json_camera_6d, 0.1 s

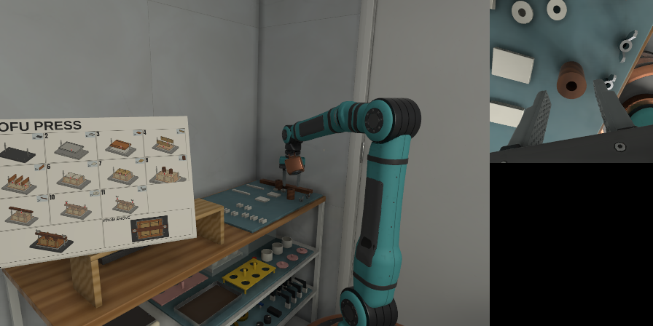R 209 93 1443, -1 98 22, 99 5 -16, 50. Base. Camera 489, 1 -98 -22
{"arm": {"position": [0.209, 0.093, 1.443], "rotation": [0.171, -0.213, 0.962, 0.985, 0.050, -0.164], "gripper": 0.050}, "base": [0.000, 0.000, 0.000]}

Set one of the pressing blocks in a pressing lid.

{"arm": {"position": [0.208, 0.111, 1.447], "rotation": [0.171, -0.213, 0.962, 0.985, 0.050, -0.164], "gripper": 0.050}, "base": [0.000, 0.000, 0.000]}
